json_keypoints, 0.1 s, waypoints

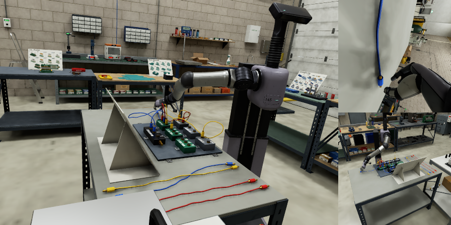R -333 -585 40, -74 -10 -67, 13 -99 0, 11, tips 13 23 105, 13 56 105, 5 36 63, -8 34 55. Base. Camera 1284 -617 503, -96 7 -29, 4 100 8
{"arm": {"points": [-244.2, -573.0, 120.0, -334.6, -569.3, 39.6, -330.6, -599.7, 39.5], "thumb": [13.0, 23.0, 104.7], "index": [12.9, 56.4, 105.3], "middle": [5.1, 36.3, 62.6], "ring": [-8.4, 33.6, 55.4]}, "base": [0.0, 0.0, 0.000]}

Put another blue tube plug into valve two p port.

{"arm": {"points": [-243.8, -572.9, 92.7, -334.3, -569.1, 12.5, -330.2, -600.0, 12.4], "thumb": [12.9, 22.9, 104.8], "index": [12.5, 56.5, 105.6], "middle": [5.7, 36.4, 61.6], "ring": [-8.3, 33.7, 55.5]}, "base": [0.3, 0.1, 0.000]}
